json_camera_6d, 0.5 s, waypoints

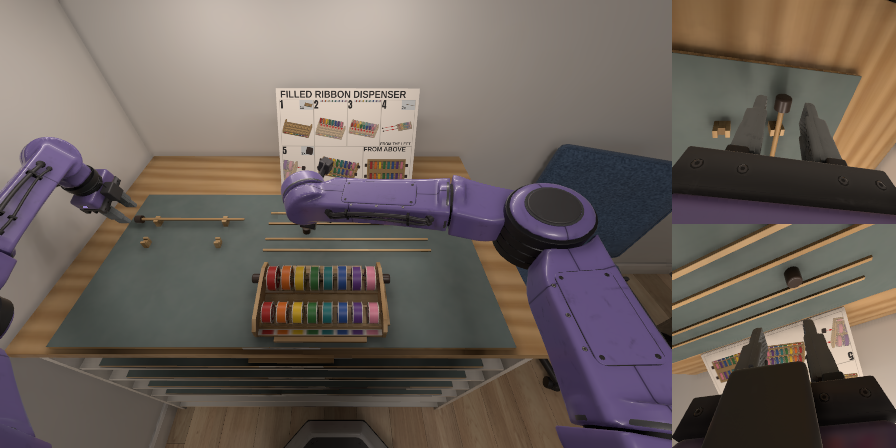R -53 -28 672, -1 8 100, -98 -18 0, 42. L -558 -33 720, 0 45 89, 0 -89 45, 38. Base. Camera 593, 0 -66 -75
{"right": {"position": [-0.053, -0.028, 0.672], "rotation": [-0.176, 0.981, -0.076, -0.984, -0.176, 0.003], "gripper": 0.042}, "left": {"position": [-0.558, -0.033, 0.720], "rotation": [-1.000, 0.002, 0.004, 0.000, -0.894, 0.449], "gripper": 0.038}, "base": [0.000, 0.000, 0.000]}

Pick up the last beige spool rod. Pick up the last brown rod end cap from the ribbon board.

{"right": {"position": [-0.082, -0.020, 0.711], "rotation": [-0.004, 0.999, 0.055, -1.000, -0.004, 0.001], "gripper": 0.042}, "left": {"position": [-0.558, -0.033, 0.720], "rotation": [-1.000, 0.002, 0.003, 0.000, -0.894, 0.448], "gripper": 0.038}, "base": [0.000, 0.000, 0.000]}
